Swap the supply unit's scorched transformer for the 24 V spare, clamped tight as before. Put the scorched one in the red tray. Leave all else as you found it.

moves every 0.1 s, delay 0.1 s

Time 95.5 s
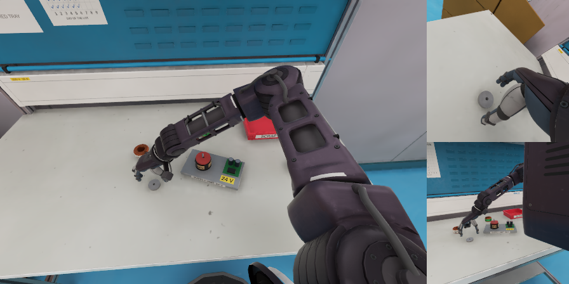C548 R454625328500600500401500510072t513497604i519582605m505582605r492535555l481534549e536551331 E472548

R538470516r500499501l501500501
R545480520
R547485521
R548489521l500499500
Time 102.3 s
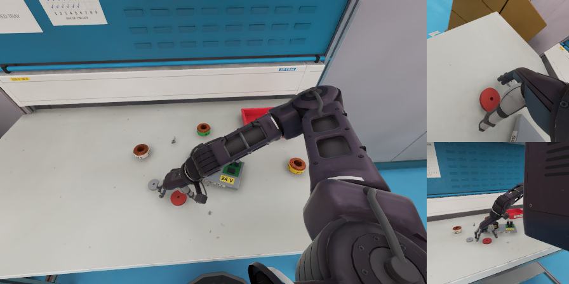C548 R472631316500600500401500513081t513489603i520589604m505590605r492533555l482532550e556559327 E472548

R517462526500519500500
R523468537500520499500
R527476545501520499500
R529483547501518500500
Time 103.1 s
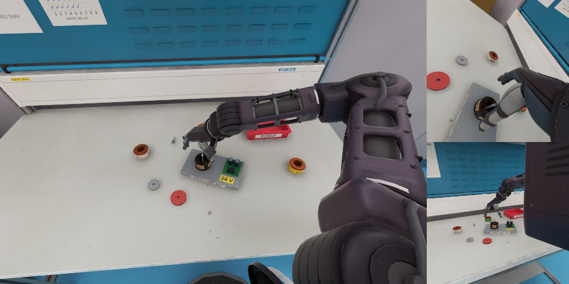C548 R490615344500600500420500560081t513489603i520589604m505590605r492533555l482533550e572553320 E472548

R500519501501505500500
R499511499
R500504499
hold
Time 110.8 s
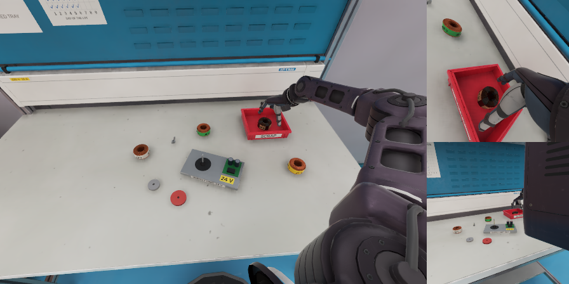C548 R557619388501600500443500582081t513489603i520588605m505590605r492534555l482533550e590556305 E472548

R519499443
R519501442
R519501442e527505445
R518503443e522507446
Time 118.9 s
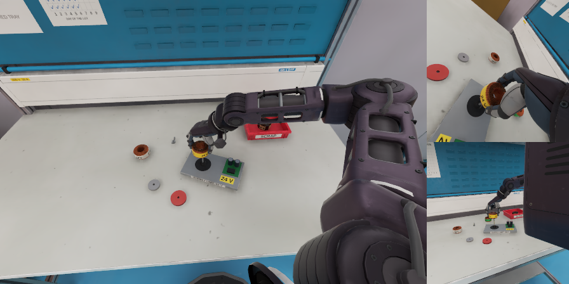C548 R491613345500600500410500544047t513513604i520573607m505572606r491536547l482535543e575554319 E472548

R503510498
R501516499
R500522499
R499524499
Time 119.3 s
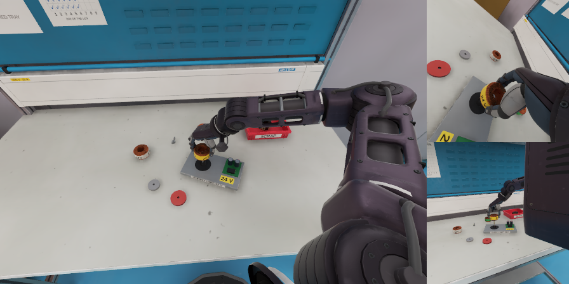C548 R492619345500600500410500544047t513513604i520573607m505572606r491536547l482535543e575556319 E472548

R499522499
R499517498
R500513498
R500509498
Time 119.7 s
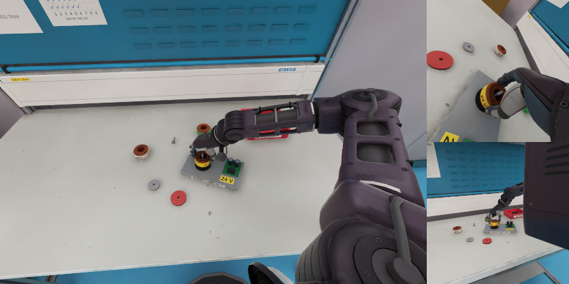C548 R492628345500600500410500544047t513513604i520573607m505572606r491536547l482535543e573560320 E472548

R500505499
hold
hold
R500499499
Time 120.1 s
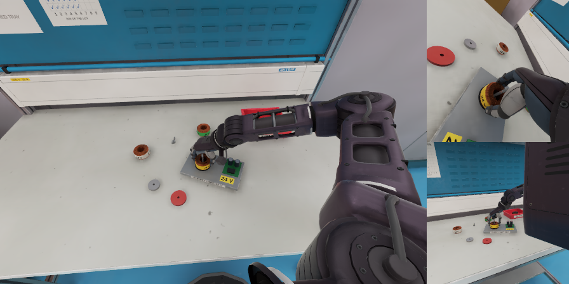C548 R492630345500600500410500544047t513513604i520573607m505572606r491536547l482535543e573561320 E472548

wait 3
R499500499t502527493i499492500m500480495
Rt500509499i500497500m500493499
Rt500499500i500501500m500501500
Rt500497500i500503501m500503500
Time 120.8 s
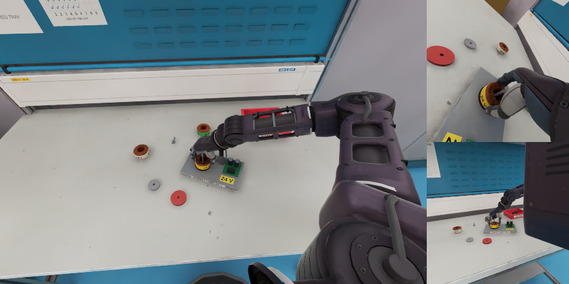C548 R492630345500600500410500544049t513512605i520574607m505573606r491536547l482535543e573561320 E472548

Rt500496499i500505500m500505500
Rt500482499i500510499m500512500r500498502l500500501
Rt499485499i500510497m500509499r500499502l500499504
Rt499491500i500512496m500502499r500498505
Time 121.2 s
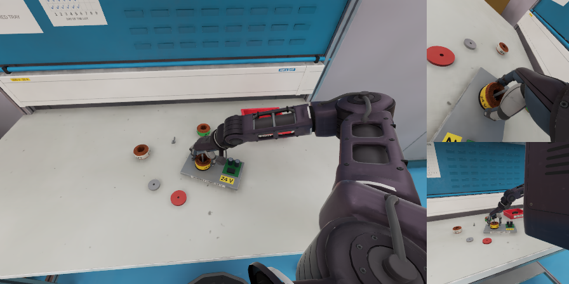C548 R492630345500600500410500544067t513501604i520580607m505582606r491535548l482535544e573561320 E472548

R500498499i500508497r500500504l500499502
R500489499i500503499r500500502l500500501
R499477499500499500500t500501500i500499500r500500502l500500501
R499463498500497500500i500496500e506480498
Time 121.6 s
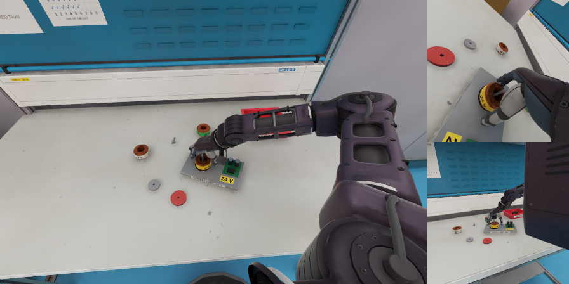C548 R492628345500600500410500544075t512496604i520586605m505582605r491535552l481534547e574559319 E472548

R497456495500494500500i501499499l501500501e506479498
R488468482500493500500r500500502l501500501e500487501
R478487468500492500500l501500501e491496506
R472502459500492500500l500500501
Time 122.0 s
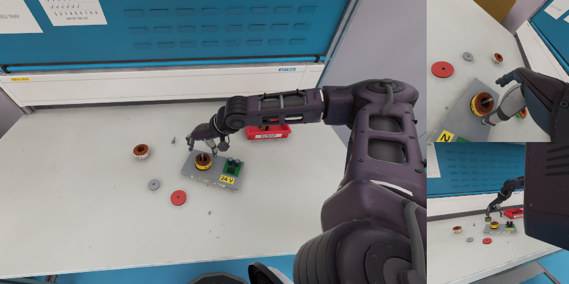C548 R489614341500600500407500537071t512497604i520580607m505581605r491534554l482533548e573553320 E472548

R471509456500493500500i500503498l500500501
R471513456499494500500i500503498
R472517458499493500500i500503498
R476525465500492500500i500504498
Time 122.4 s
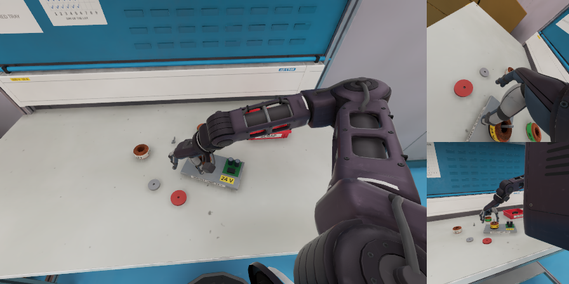C548 R478618324500600500404500527071t512497604i520580607m505581605r491534555l482533549e563558325 E472548

R482533473500492500500i500504498
R490532485500495500500i500504498
R497525493500497500500i500503498
R500515498i500503498
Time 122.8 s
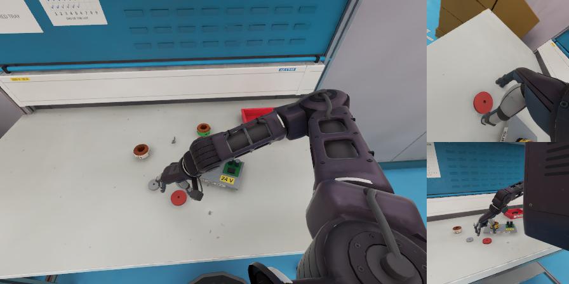C548 R472630315500600500402500519071t512497604i520580607m505581605r491534555l482533549e557566326 E472548

R500508499i501503498
Ri501504498
Ri501504498
Ri500504498
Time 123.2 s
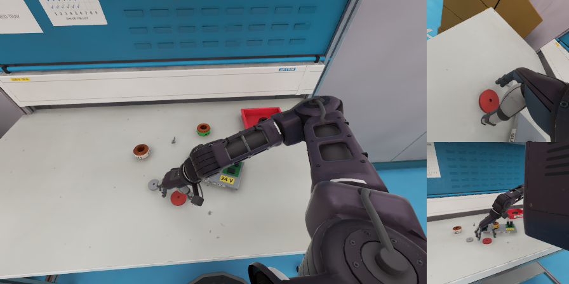C548 R472633315500600500402500518071t512497604i520580607m505581605r491534555l482533549e557568326 E472548

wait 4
R499500500
hold
hold
hold
R500505500t500507500i500502498m500494500l501499501
R500510500i500502498e499502500
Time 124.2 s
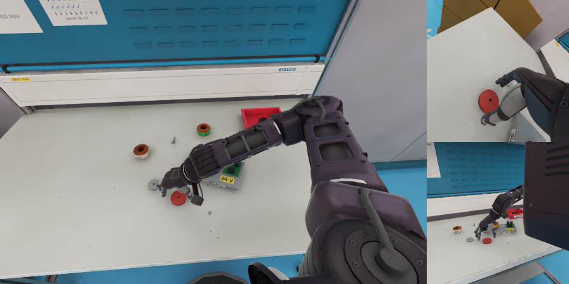C548 R472633315500600500402500518069t512498604i520580607m505580605r491534555l482533550e557568326 E472548

R500512499t500506500i500503498m500494500
R499510499t500506500i500503498m500495500
R499507499t500506500i501504498m500495500
Rt500506500i501508498m500495500
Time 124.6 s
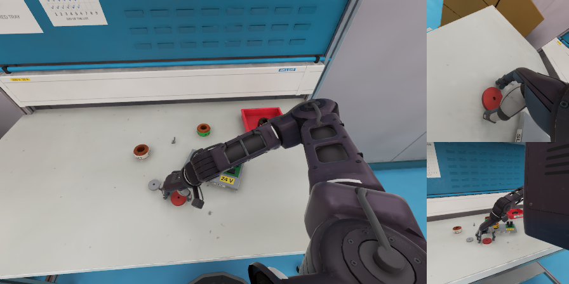C548 R472638315500600500402500518057t512507604i519579607m505573605r491534555l482533550e556570326 E472548

Rt500505500m500495500
Rt500505500m500495500
Rt500505500m500495500
Rt500500501m500500501
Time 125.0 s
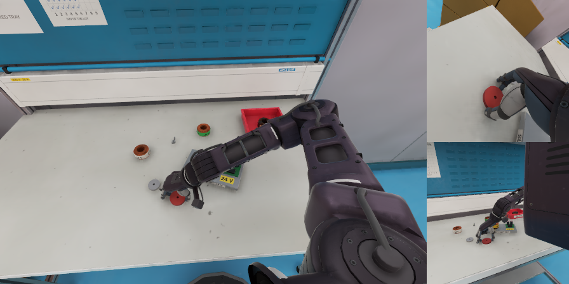C548 R472638315500600500402500518055t512510604i520587605m505569605r491534555l482533550e556570326 E472548

Rt501507500i500497501m500497500r500500499l500500499
Rt501515498i499493502m500493499r500500497l500500498
Rt501520496i499490502m500491498
Rt501518497m500490498l501500498
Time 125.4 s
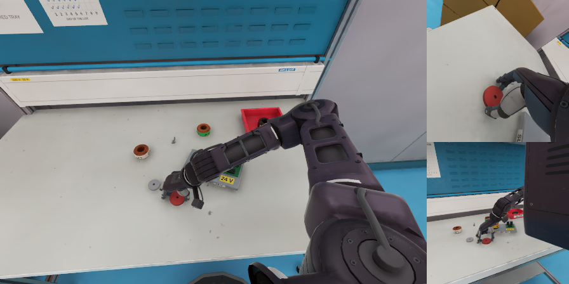C548 R472638315500600500402500518049t513514604i520581607m505570605r491534553l482533549e556570326 E472548

Rt500517497i500494501m500487498r500500498l501501498
Rt500517497m500485497r500500498
Ri500496500m500484497r500500498l500500498
Rr500500498l500500498
Rt500520495i500495500m499482496r500500498
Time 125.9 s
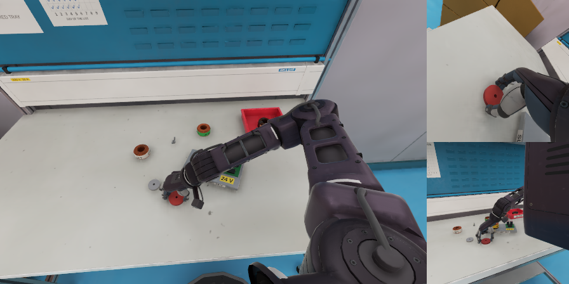C548 R472638315500600500402500518047t514515604i520578607m505571605r492534551l482533546e556570326 E472548

Rt500522495i500494501r500500498l500500498
Rt500523494m500481496r500501498l500501498
Ri500494500m500480495
Rt499522494
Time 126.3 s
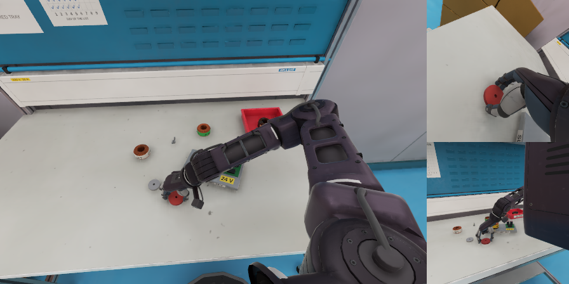C548 R472637315500600500402500518045t514516604i520576607m505571605r492535548l482534544e556570326 E472548

hold
Rt499522494i500498500m501478494r500501499l500501499
hold
R501497500t498518495i500501500m501484497
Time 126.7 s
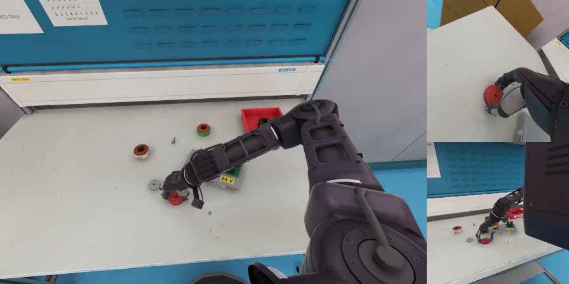C548 R472637315500600500402500518044t514516604i520574607m505571605r492535547l482535543e556570326 E472548

R501489500t497516496i500502500m500485497
R501476502t497512497i499500500m500486497
R503463505t498510498i499500500m500487498
R509459513t500510498
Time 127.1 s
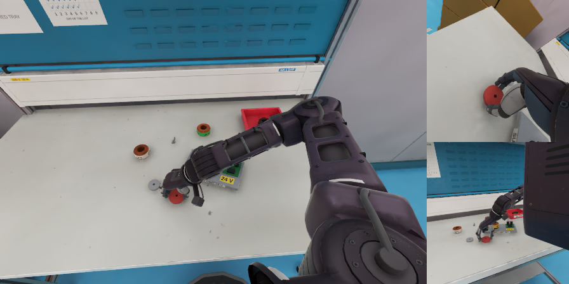C548 R472631316500600500402500518044t511516604i519575607m506571605r492536547l482535542e558564326 E472548

R516461525t500510499i500501500
R522469535
R525477542i501501500
R527483545t501511498i501501500m499489498
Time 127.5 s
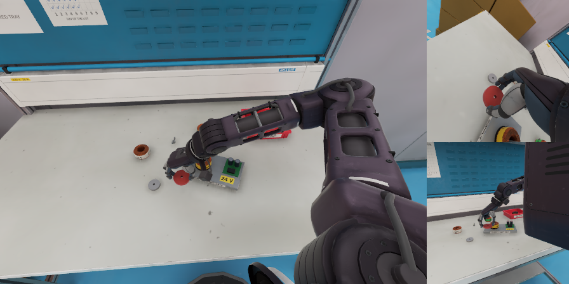C548 R479617327500600500402500518046t511514605i519575607m506570606r492536547l482535542e567554323 E472548

R527486544
R523493536e513494492
R515504523
R507510511
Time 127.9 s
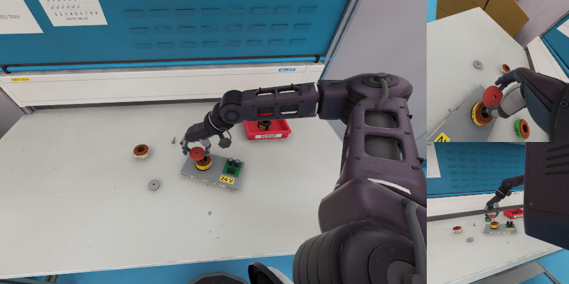C548 R489613343500600500402500518046t512514604i520576607m505570606r492536547l482535542e573551320 E472548

R502509504
R500504501
hold
hold
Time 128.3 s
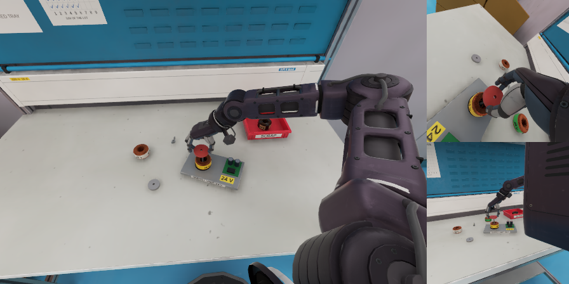C548 R490616346500600500402500518046t512514604i520576607m505570606r492536547l482535542e572552320 E472548

R501501498i500501500
R501504498
R501508498
R500511498
R499512499
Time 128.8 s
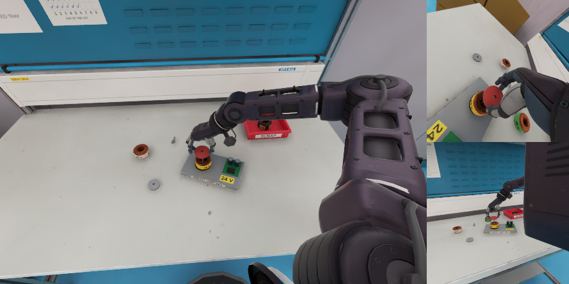C548 R491618345500600500402500518047t512514604i520577607m505570606r492536547l482535542e573553320 E472548

R499512499
R499512499
R500511499
R500507499
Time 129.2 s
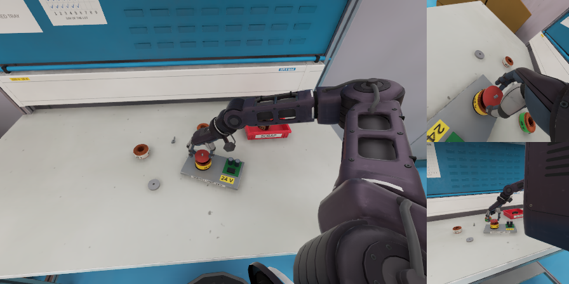C548 R491623345500600500402500518047t512514604i520577607m505570606r492536547l482535542e572555321 E472548

R499503499
hold
hold
hold
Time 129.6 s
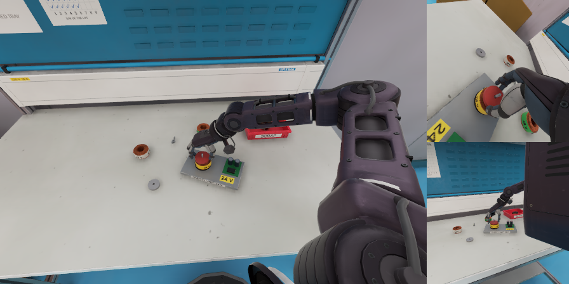C548 R491624345500600500402500518047t512513604i520577607m505570606r492536547l482535542e571556321 E472548

Rt500505499m500494499
Rt500500501m500499500
Rt500498500i500502500m500502500
Rt500496500i500505500m500504500
Rt500488500i500507499m500509500r500500501l500500501
Ri500504499r500497503l500498504
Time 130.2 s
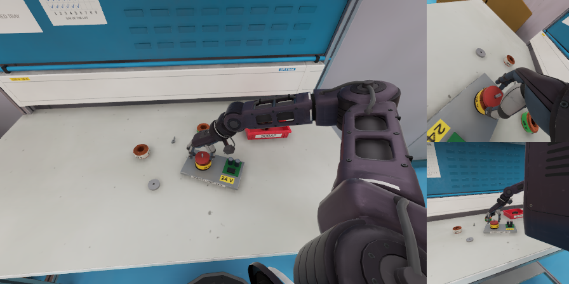C548 R491624345500600500402500518057t512508605i520582606m505574606r492536547l482535543e571556321 E472548

Ri500500499m500504499r500498505l500499503
Rt500498499i500496499r500499503l501498505
Ri500495500r500500502
Rr500500502l501499503
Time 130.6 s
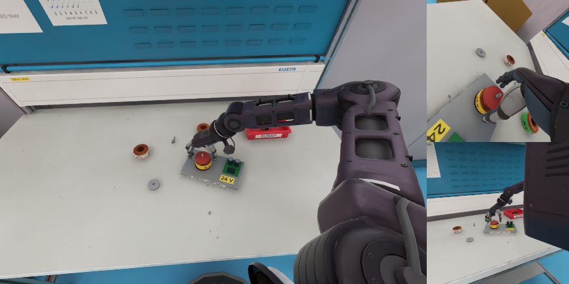C548 R491624345500600500402500518065t512501604i520580605m505578605r492534551l482533548e571556321 E472548

R500494499i500498500
R500483499r500500502l500500501
R494473497r500500502l500500501
R484469492e494486503
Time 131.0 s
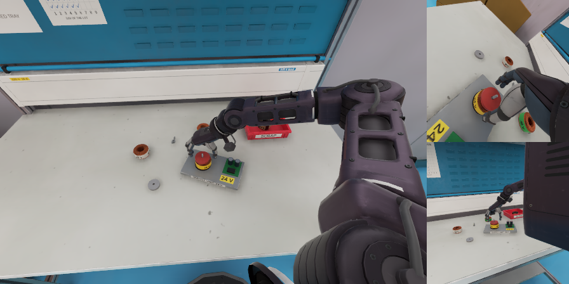C548 R490619345500600500402500518064t512501604i520577606m505578605r492534554l482532549e572554320 E472548

R471477486i500501500r500500502e483487509
R460492481e472493514
R453505477e463500517
R450510476e457504517
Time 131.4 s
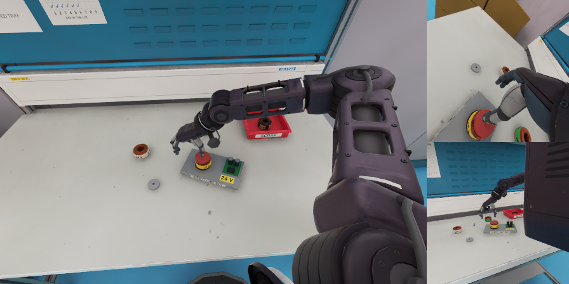C548 R476614339501600500402501518065t512501604i520578606m505578605r492534556l482532550e562550326 E472548

R450511476e454507515
R450512476e454510512
R454517478
R461528481
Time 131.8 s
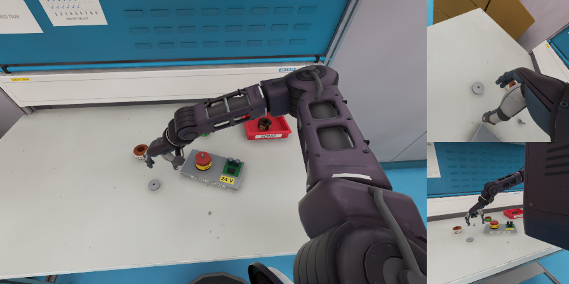C548 R457619329501600500402501518065t512501604i520578606m505578605r492534556l482532550e543554331 E472548

R474532487
R488529493
R497520498
R500511499
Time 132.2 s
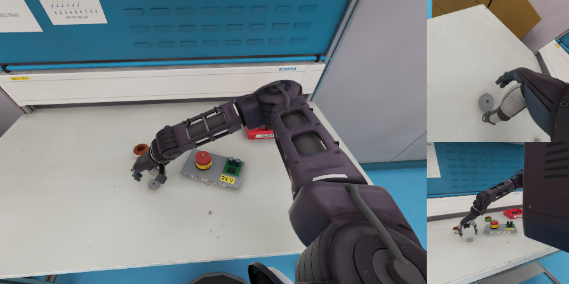C548 R450630326501600500402501518065t512501604i520578606m505578605r492534556l482532550e535563331 E472548

R500505499
hold
hold
hold
R500505499t500507501i500496500m500495501
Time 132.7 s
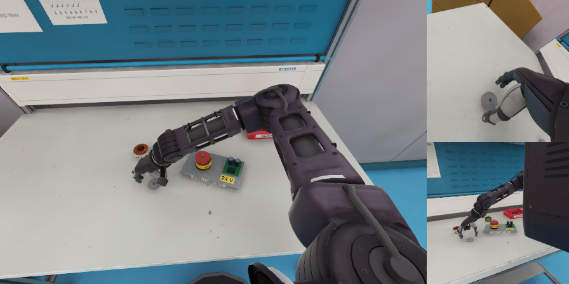C548 R450632326500600500402500518065t512501604i520578606m505578605r492534556l482532550e535564331 E472548

R501510498
R501512498t500506500i500496500m500495500
R501511498t500503500i500496500m500495500
R500507499t500503500i500496500m500495500
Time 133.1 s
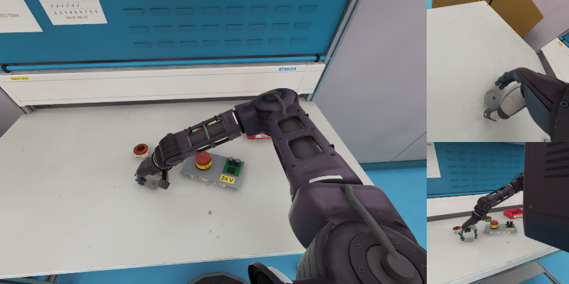C548 R451636326500600500402500518052t512508605i520574606m505572605r492534556l482532550e535567330 E472548

Rt500504500i500496500m500495500
Ri500496500m500495500
Rt500504500i500495500m500495500
Rt500504500m500495500
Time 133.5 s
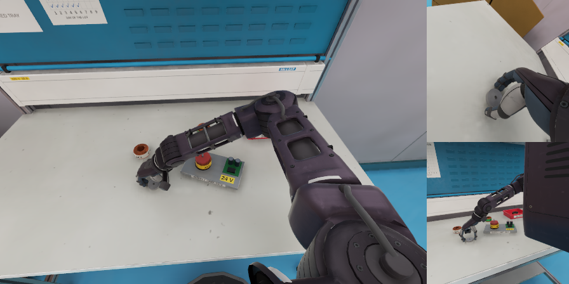C548 R451637326500600500402500518044t512511605i520569606m505567605r492534556l482532550e535567330 E472548

Rt500504500i500495500m500495500
Rt500504500i500495500m500495500
Rt500504500i500495500m500495500
Rt500501500i500494500m500499500
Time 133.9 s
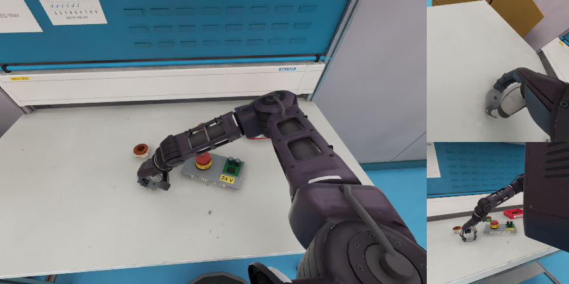C548 R451637326500600500402500518037t512514605i520564606m505563605r492534556l482532550e535567330 E472548

Rt500500499i500494500
Ri500494500m500501500
Ri500493500
Rt500504500i500497499m500498499
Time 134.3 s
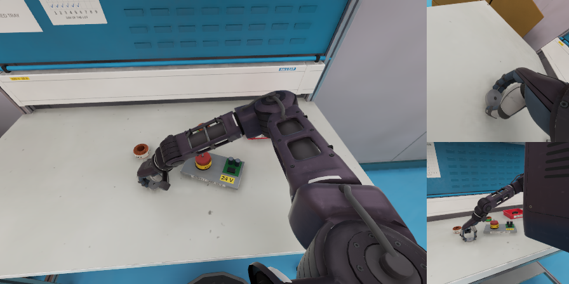C548 R451637326500600500402500518036t512513604i520560606m505563605r492534556l482532550e535567330 E472548

Rt501513498i499494498m500494498r500500498l500501499
Rt502521496i499491497m500491497l500500498
Rt503526494i498487497m500489497r500500497l501500498
Ri498486497m500488497l501500498
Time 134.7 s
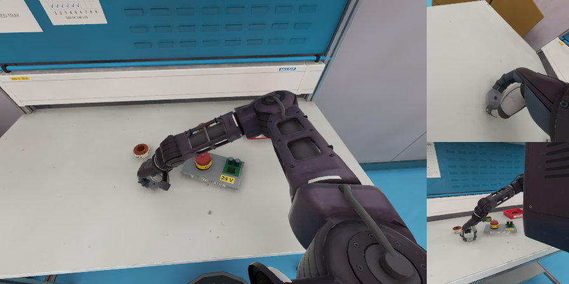C548 R451637326500600500402500518032t513516604i520559605m505561605r492534554l482533548e535567330 E472548

Rt502525493i498485496m500487496r500500498l501500498
Rr500500498l500500498
Rr500500498l500500498
hold
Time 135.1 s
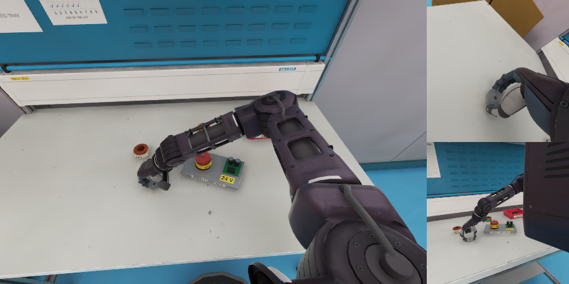C548 R451637326500600500402500518031t513516604i521559605m505561605r492533551l483533545e535567330 E472548

Rr500500498l500500498
R500496499t502521495i498488497m499490497r500500498
R500489499t501518495i498489497m500491497l500501499
R501477500t501517497i498490498m500492498r500501498l500501499e504482502
R505465501t501515497i498491498e510472503
